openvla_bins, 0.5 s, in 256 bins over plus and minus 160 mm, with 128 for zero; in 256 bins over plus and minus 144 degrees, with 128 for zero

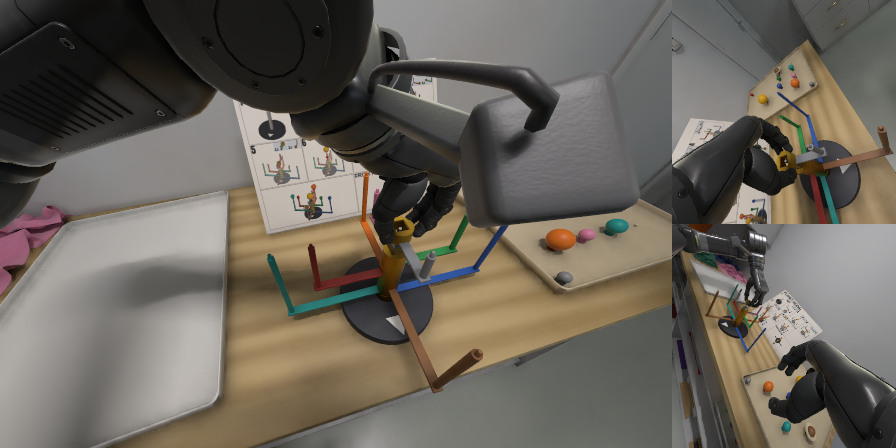R 489 -18 141, -22 55 80, -79 -59 19, 42, tips 15 18 124, 24 75 125, 6 75 125, -10 40 66, -21 39 60. L 76 5 254, 0 64 77, -88 37 -31, 23, tips 14 -26 124, 24 -62 125, 6 -66 125, -10 -43 56, -22 -41 51. Base. Head 6 23. Camera 1116, -4 -71 -70

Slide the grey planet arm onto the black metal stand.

128 128 128 128 128 128 111 128 128 128 128 128 128 128 128 128 128 128 128 128 128 128 129 140 140 128 128 128 21 128 128 128 128 128 128 128 128 128 128 128 128 128 128 128 128 128 128 128 128
